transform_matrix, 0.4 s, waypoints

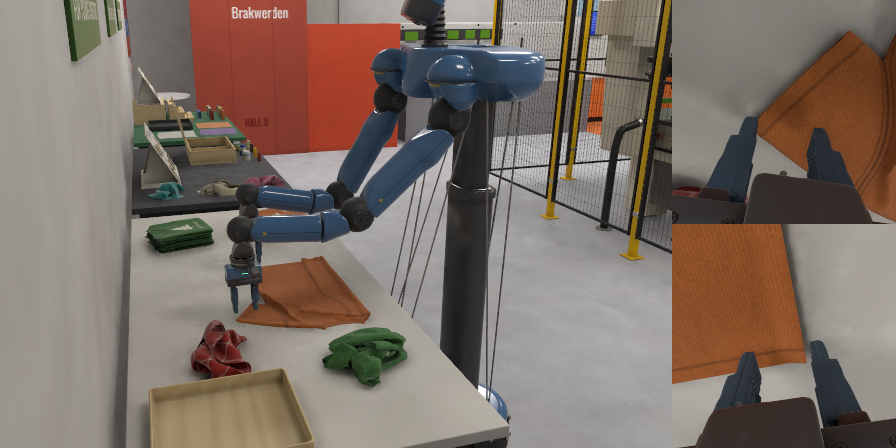R 582 -168 42, 0 0 -100, 100 1 0, 44. L 654 173 40, 0 1 -100, -100 -2 0, 44. Base. Camera 876 1766 800, -28 -91 -31, -96 29 0
right matrix: -0.014 1.000 0.002 0.582 1.000 0.014 0.004 -0.168 0.004 0.002 -1.000 0.042; gripper: 0.044
left matrix: 0.019 -1.000 -0.005 0.654 -1.000 -0.019 0.005 0.173 -0.005 0.005 -1.000 0.040; gripper: 0.044
base: 0.000 0.000 0.000

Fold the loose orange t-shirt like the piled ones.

right matrix: -0.014 1.000 0.000 0.570 1.000 0.014 -0.003 -0.168 -0.003 0.000 -1.000 0.018
left matrix: 0.019 -1.000 0.000 0.651 -1.000 -0.019 0.004 0.177 -0.004 0.000 -1.000 0.015
